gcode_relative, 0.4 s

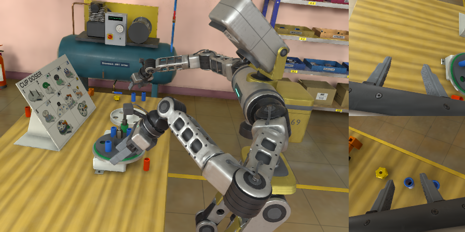R 526 -645 91, 40 -51 -76, -78 -62 0, 51. L 479 260 241, 67 -6 -74, -8 -100 0, 60. Base. Camera 363 1054 761, -4 -90 -44, -100 0 9

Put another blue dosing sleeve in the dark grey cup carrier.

T1 G91 G1 X4.9 Y-6.1 Z-31.0 A0.0 B0.0 C0.0 S41.7
